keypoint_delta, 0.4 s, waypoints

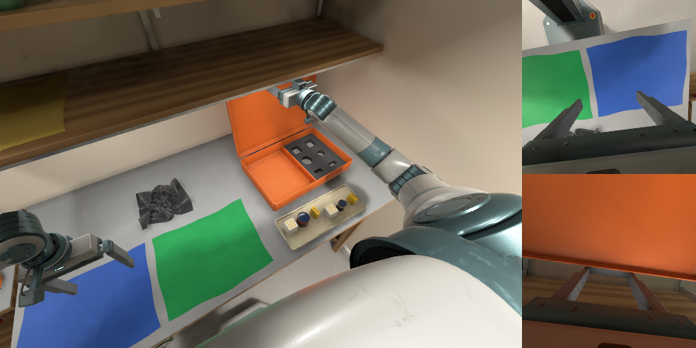R 53 428 792, -54 6 84, -84 0 -54, 90. L -418 614 138, 0 100 0, -88 0 -47, 128. Base. Head -28 52. Camera 1573, 0 79 61, 100 0 0

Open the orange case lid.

R500500500494500497502500500 L500500500 B500500500
